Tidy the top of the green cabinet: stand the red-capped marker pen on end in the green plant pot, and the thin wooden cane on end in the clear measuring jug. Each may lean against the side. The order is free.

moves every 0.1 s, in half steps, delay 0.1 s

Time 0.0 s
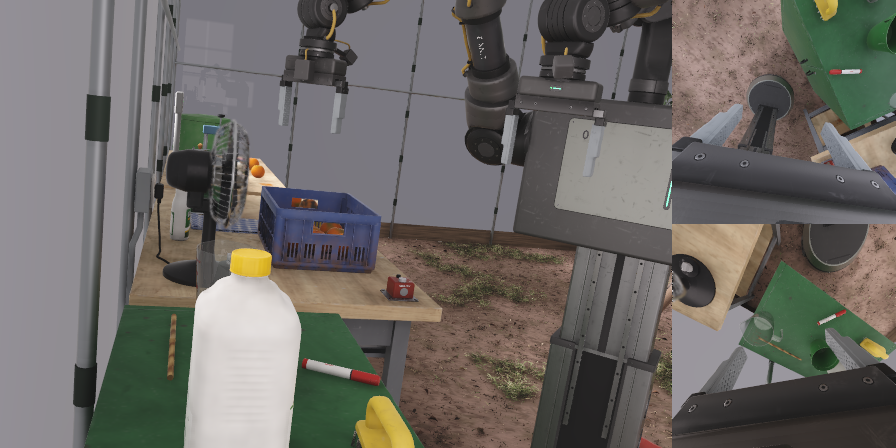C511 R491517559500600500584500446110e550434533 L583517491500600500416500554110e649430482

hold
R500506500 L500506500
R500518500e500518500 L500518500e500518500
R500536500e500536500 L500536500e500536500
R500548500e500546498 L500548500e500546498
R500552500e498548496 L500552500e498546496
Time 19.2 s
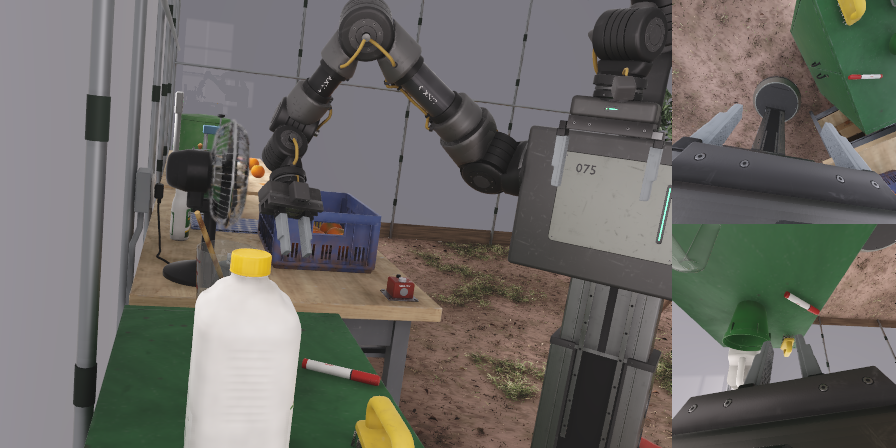C511 R494571528524578442585513552031e512468555 L599523480500600500416500554110e668439478

R532540461507464512500
R530544463505464512500
R528548465503466512500
R525554467503464512500
R525560469503464514500e521554421
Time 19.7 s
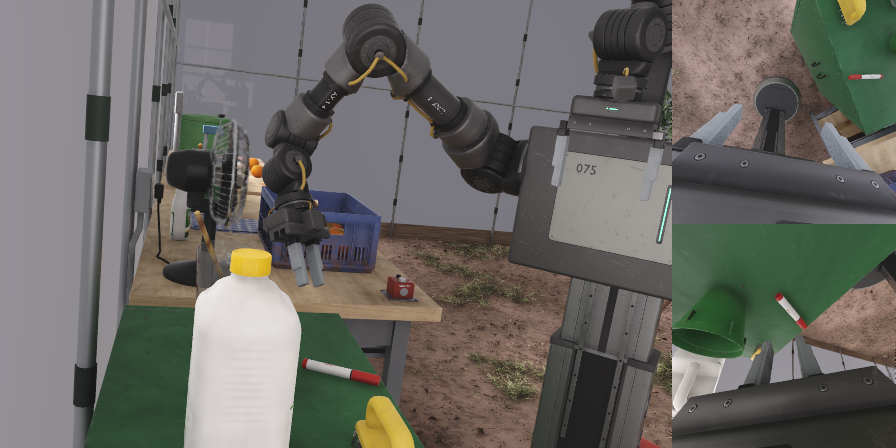C511 R502582518532584456562517577031e516476537 L599522480500600500416500554110e668439478

R523564469501466514500e524564419
R521568473501468512500
R517566479502474510500
R511556484500484506500
R506540490500492504500e505540476
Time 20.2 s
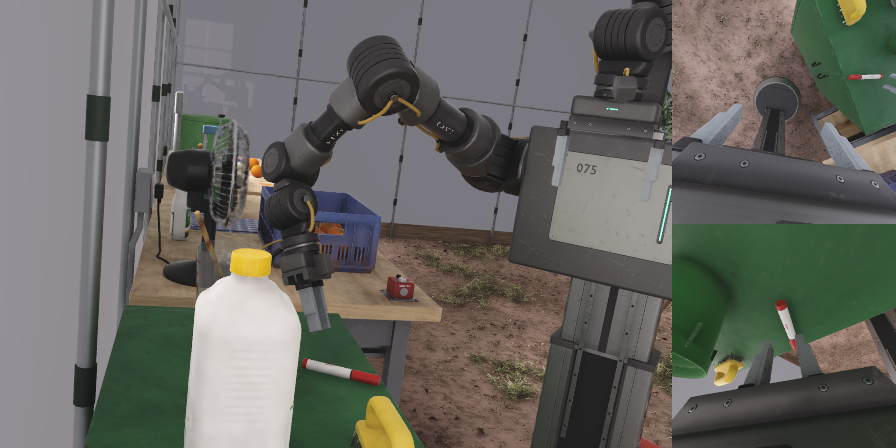C511 R507600511535588468534520592031e520491519 L599523480500600500416500554110e668439478

R504520498e505524484
R502506500
hold
hold
R504514498
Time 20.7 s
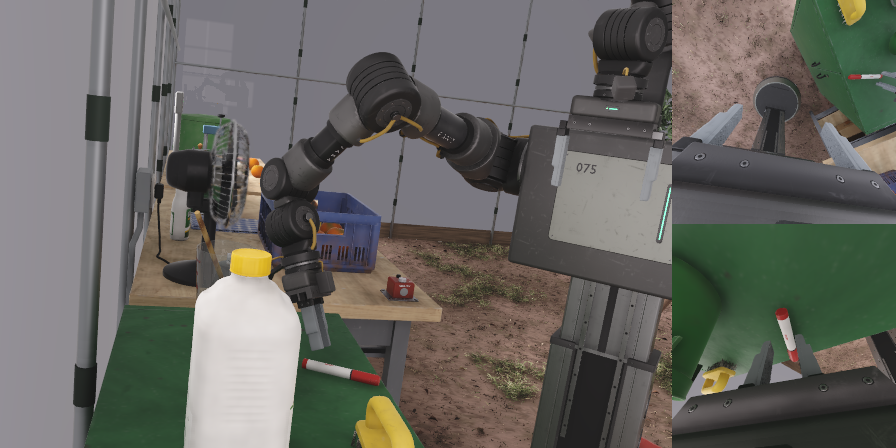C511 R508605510534589469530521593031e521496516 L599522480500600500416500554110e668438478

R510530498
R508532498
R504526498
R502520498
R502514500
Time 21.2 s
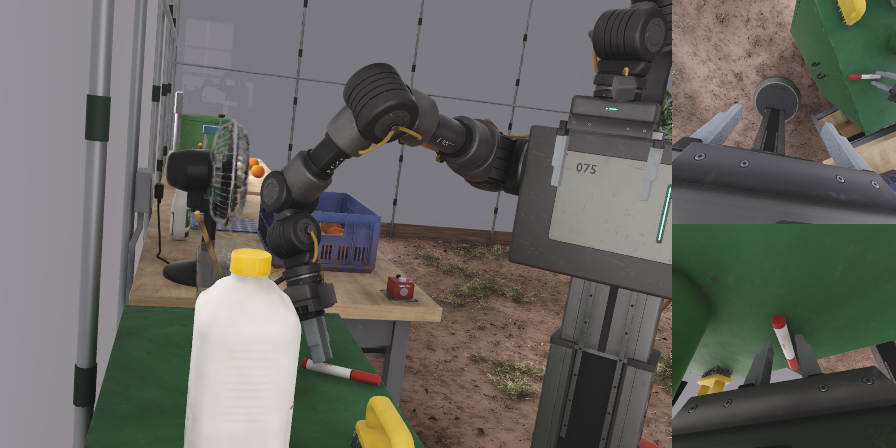C511 R510611509534589469530521593031e520501515 L599523480500600500416500554110e668439478

R500508500
hold
R500500500
R502500500500498500469
hold
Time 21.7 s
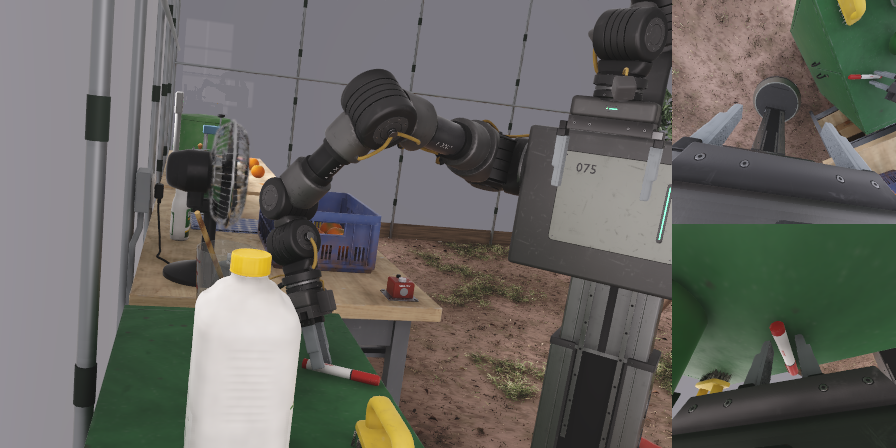C511 R510613509534589469530521593031e520503515 L599522480500600500416500554110e668439478

hold
hold
hold
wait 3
R498476500502498502500
R494452498502494506500
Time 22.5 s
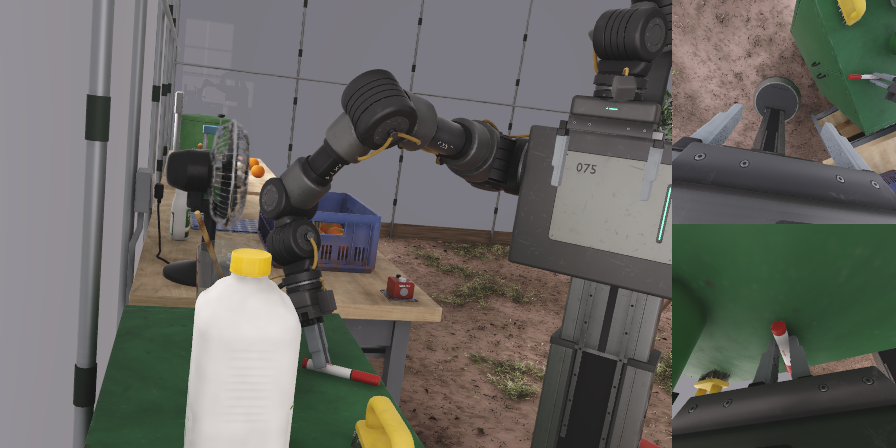C511 R510613509534589469530521593016e520503515 L599522480500600500416500554110e668439478

R490430494501486516500
R486418489501478522500
R483416485499476526500
R479420481495474528500
R475428479493474528500
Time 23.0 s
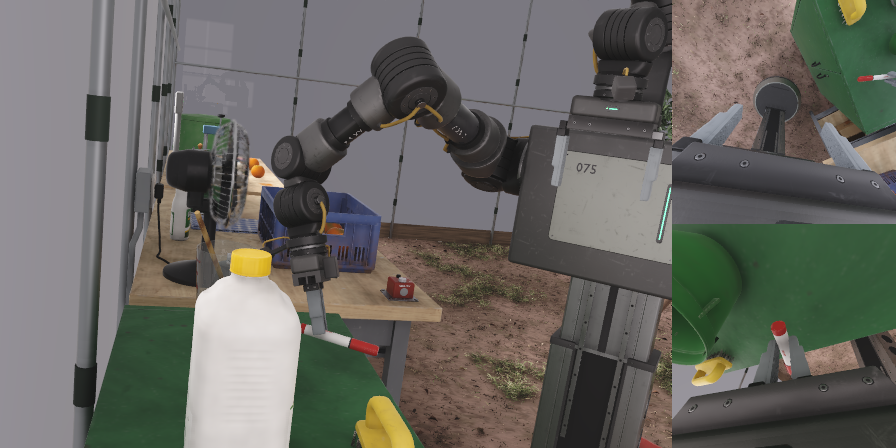C511 R507596507525593474513524596016e531488511 L600522480500600500416500554110e667439478

R473434477491476528500
R471438475489476528500
R471438473491474528500e536460506
R471442471493474526500
R471446469493476526500
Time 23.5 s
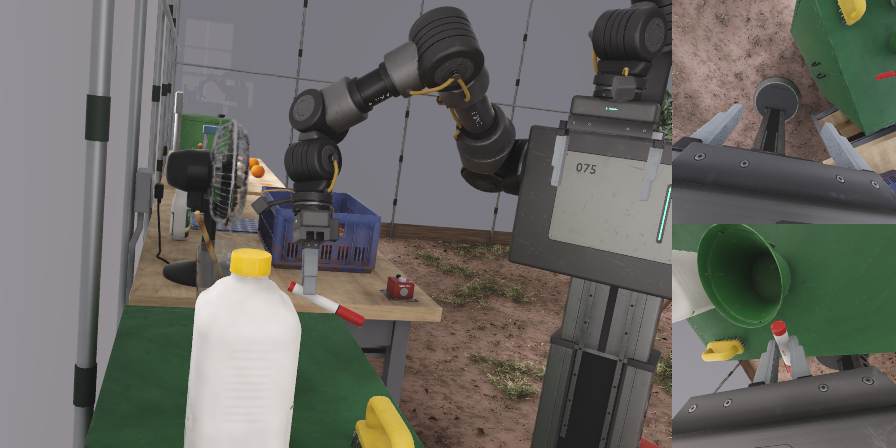C511 R500578501507595470483531594016e543476510 L599523480500600500416500554110e667439478

R469450469493476528500
R467454469493476528500
R467458469493476528500
R469462469495474530500
R471466471497476530500
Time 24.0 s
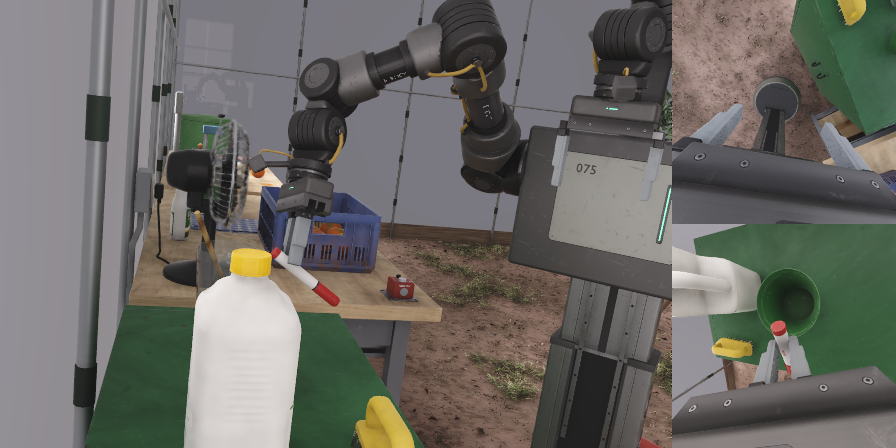C511 R491565493491593464455528585016e551471509 L599522480500600500416500554110e668439478

R471470471497476530500
R471474469495476530500
R471478471495476528500
R471482473495476528500
R471484473495476530500
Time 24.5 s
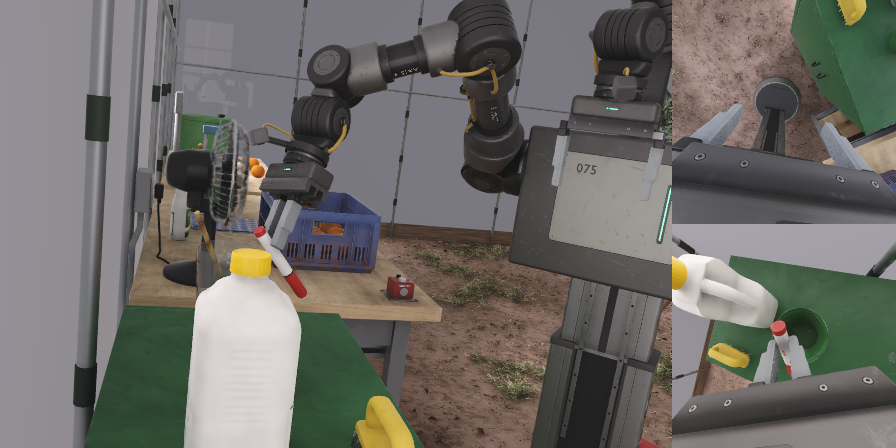C511 R484557485475587457432516571016e555472507 L600522480500600500416500554110e668439478

R475488473495478528500
R479492475495482524500
R485496481495486518500
R489500487495490512500
R494500494496494506500
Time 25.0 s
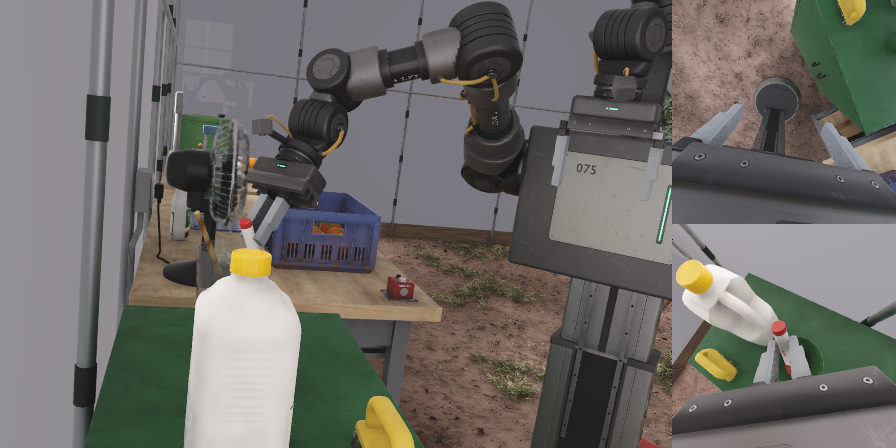C511 R477555478465578448418501557016e556475505 L599522480500600500416500554110e668439478

hold
hold
hold
R502524500e492506500
R502552500
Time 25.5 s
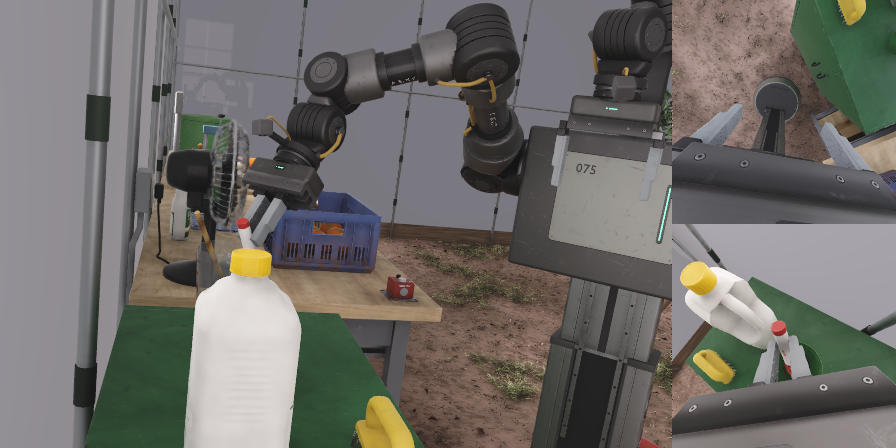C511 R477555477465576446416500555016e555475505 L599522480500600500416500554110e668439478

R500580500
R500598500
R500602500502500500500
R502598500
R502578500500500500500
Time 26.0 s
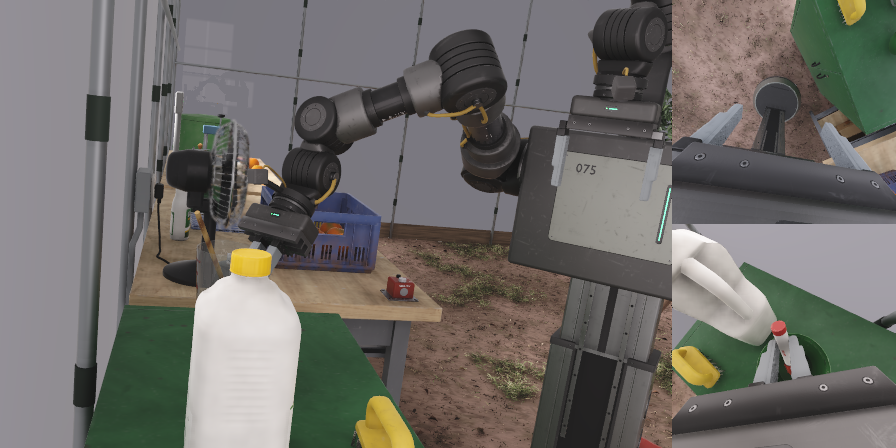C511 R477575477465577446416500555016e550487500 L599522480500600500416500554110e668439478

R502558502
R502540502e488524497
R502530502
hold
R502504500
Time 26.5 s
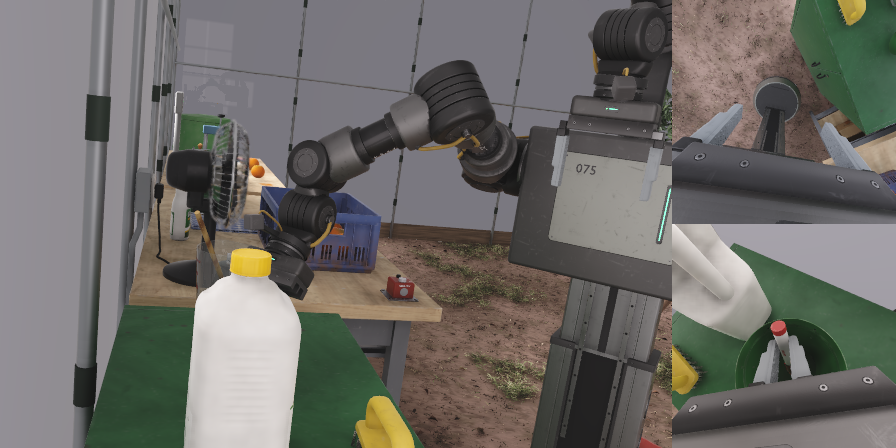C511 R477590477465577446416500555016e546498498 L599523480500600500416500554110e668439478

hold
hold
R500500500500500500516
hold
hold
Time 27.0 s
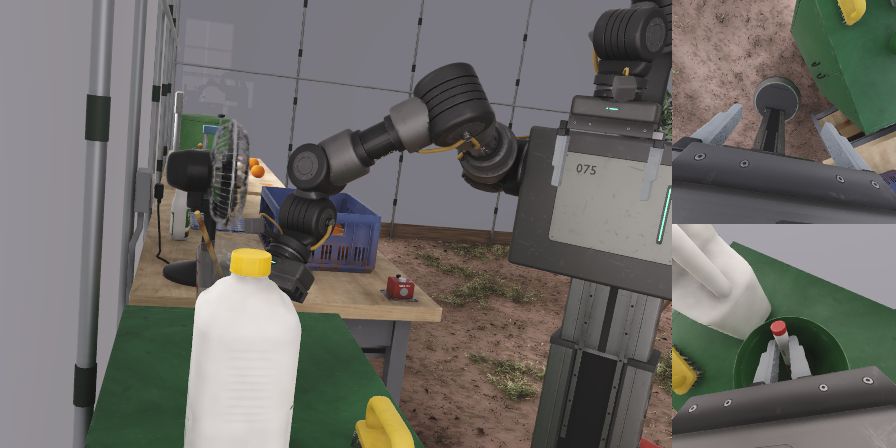C511 R477591477465577446416500555016e546498498 L599522480500600500416500554110e668439478

hold
R502496502
R507480512
R517462525
R526438539
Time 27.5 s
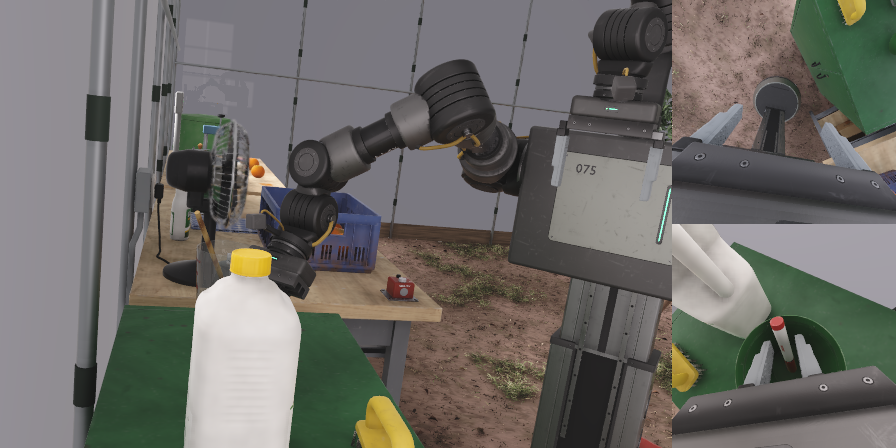C511 R478589479465577446416500555032e547497498 L599523480500600500416500554110e668439478

R532422549500500500529
R534410554
R532410551e518416535
R530414547
R526424541
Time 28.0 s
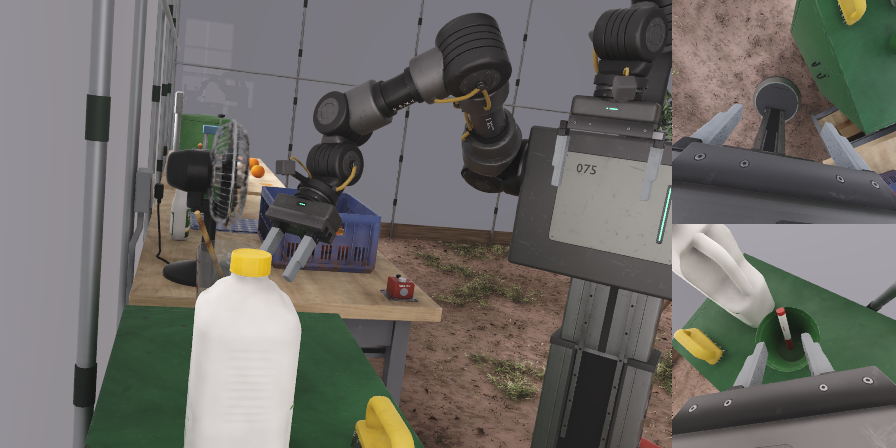C511 R486567491465576446416500555056e552479504 L599522480500600500416500554110e668439478

R519442531
R513460521
R506478510
hold
hold
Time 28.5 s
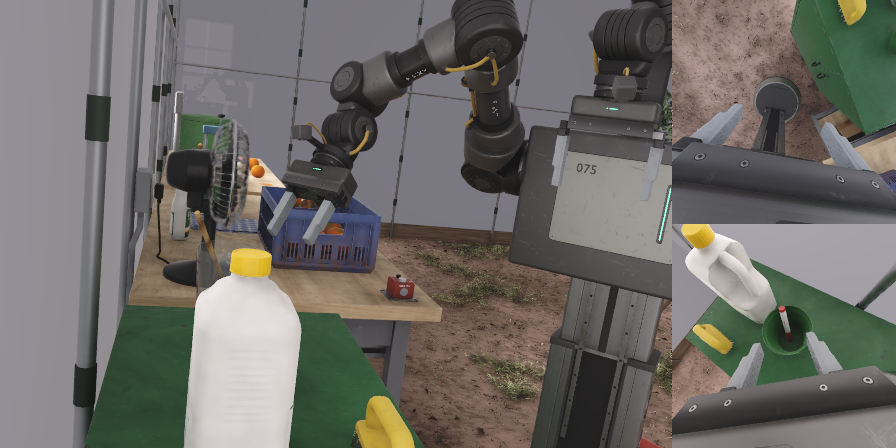C511 R490556498465577446416500555061e556467510 L600522480500600500416500554110e668439478

hold
hold
R502500500
hold
hold
hold
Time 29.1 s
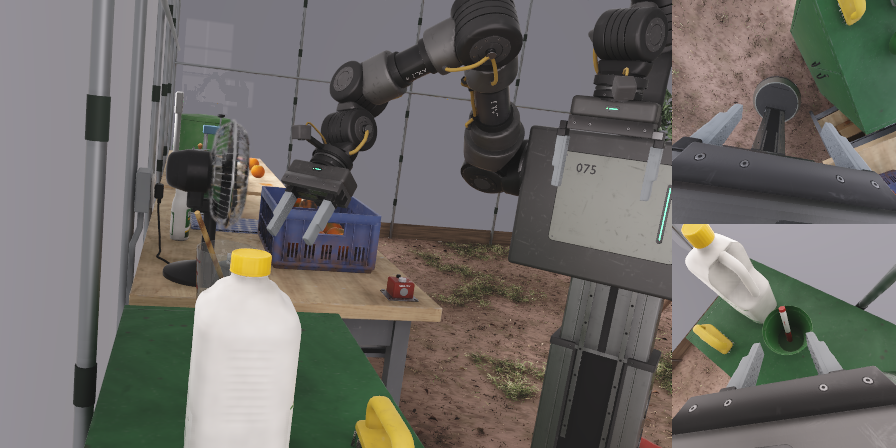C511 R490556498465577446416500555061e556467510 L599522480500600500416500554110e668439478

hold
hold
hold
hold
hold
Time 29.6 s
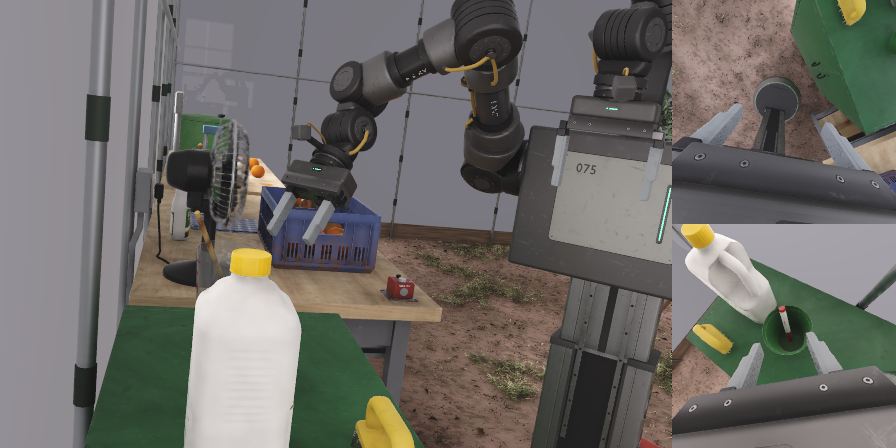C511 R490556498465577446416500555061e556467510 L599522480500600500416500554110e668439478

hold
hold
hold
hold
hold
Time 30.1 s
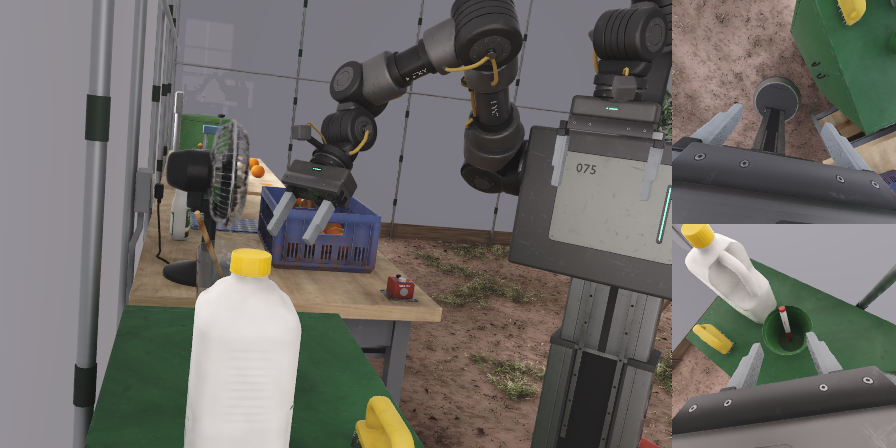C511 R490556498465577446416500555061e556467510 L599522480500600500416500554110e668439478

done
